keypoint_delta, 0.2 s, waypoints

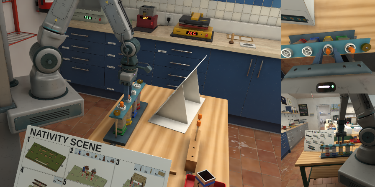R -16 551 1074, 0 100 0, -27 0 -96, 34. Base. Camera 714, 3 45 89, 100 -8 0

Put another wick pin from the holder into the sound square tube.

R507474496499500499499500499
